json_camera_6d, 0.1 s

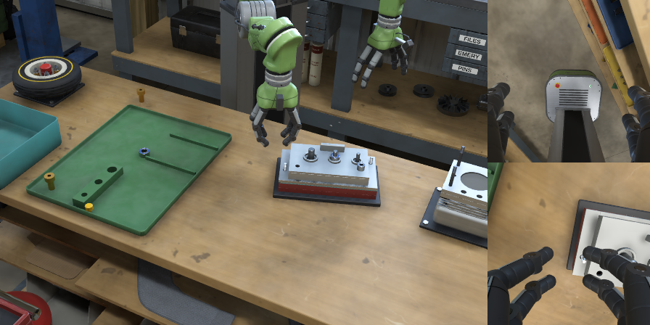R 75 -62 1519, -2 81 58, 100 -3 8, 32, tips 19 -24 146, 18 24 147, -18 24 146, -18 -24 147. L 379 -245 1767, -2 80 60, -84 31 -44, 126, tips 18 74 147, 18 -74 147, -18 -74 147, -18 74 147. Base. Camera 984, 2 -80 -60
{"right": {"position": [0.075, -0.062, 1.519], "rotation": [-0.079, -0.580, 0.811, 0.997, -0.031, 0.075], "gripper": 0.032, "thumb": [0.019, -0.024, 0.146], "index": [0.018, 0.024, 0.147], "middle": [-0.018, 0.024, 0.146], "ring": [-0.018, -0.024, 0.147]}, "left": {"position": [0.379, -0.245, 1.767], "rotation": [0.539, 0.512, -0.669, -0.842, 0.308, -0.443], "gripper": 0.126, "thumb": [0.018, 0.074, 0.147], "index": [0.018, -0.074, 0.147], "middle": [-0.018, -0.074, 0.147], "ring": [-0.018, 0.074, 0.147]}, "base": [0.000, 0.000, 0.000]}

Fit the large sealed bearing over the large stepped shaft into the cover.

{"right": {"position": [0.022, -0.069, 1.528], "rotation": [-0.035, -0.589, 0.807, 0.999, 0.002, 0.045], "gripper": 0.032, "thumb": [0.019, -0.024, 0.146], "index": [0.018, 0.024, 0.146], "middle": [-0.018, 0.024, 0.146], "ring": [-0.018, -0.024, 0.147]}, "left": {"position": [0.379, -0.245, 1.767], "rotation": [0.539, 0.512, -0.669, -0.842, 0.308, -0.443], "gripper": 0.126, "thumb": [0.018, 0.074, 0.147], "index": [0.018, -0.074, 0.147], "middle": [-0.018, -0.074, 0.147], "ring": [-0.018, 0.074, 0.147]}, "base": [0.000, 0.000, 0.000]}
